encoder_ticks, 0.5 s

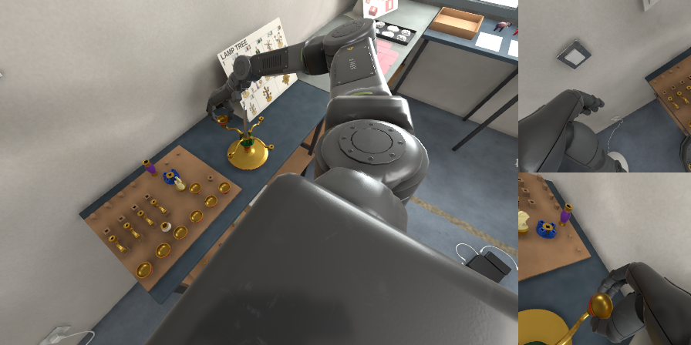R joints 78 71 -105 74 123 -33 -45, 491 -471 144, 0 1 -100, 89 47 0, 34, tips 15 21 124, 24 71 126, 6 71 126, -10 43 56, -22 42 51. L joints 101 44 -57 94 83 -115 46, 445 241 541, -26 0 -97, -97 0 26, 96, tips 15 12 123, 21 -106 124, 4 -106 125, -13 -107 122, -28 -104 102. Torso joints 382. Base. Head -55 57. Camera 33 -59 701, 31 -44 -84, -82 -58 0
2935,2855,859,2888,3443,1673,1534,34,15,21,124,24,71,126,6,71,126,-10,43,56,-22,42,51,3202,2553,1394,3114,2997,737,2568,96,15,12,123,21,-106,124,4,-106,125,-13,-107,122,-28,-104,102,382,0,0,2048,1424,2696

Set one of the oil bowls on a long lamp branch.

2918,2849,865,2878,3455,1680,1519,20,15,26,123,24,68,125,6,69,125,-11,43,56,-22,42,51,3202,2553,1394,3114,2997,737,2568,96,15,12,123,21,-106,124,4,-106,125,-13,-107,122,-28,-104,102,382,0,0,2048,1424,2696
